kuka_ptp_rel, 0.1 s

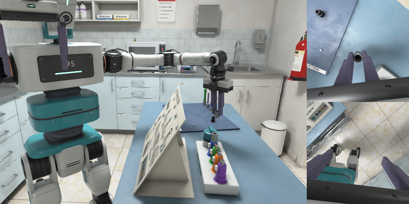R joints 125 33 -76 98 -53 115 -103, 345 -140 405, 0 0 -100, 0 -100 0, 128. L joints 80 81 -74 83 -101 97 -86, 418 590 138, 0 15 -99, 100 4 1, 21. Torso joints 392. Base. Camera 1002 -264 495, -75 59 -30, 62 79 1

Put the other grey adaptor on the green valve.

L: PTP_REL {A1 1.71, A2 -2.31, A3 -0.78, A4 0.70, A5 0.22, A6 1.35, A7 3.34}
L: GRIP(0.9)
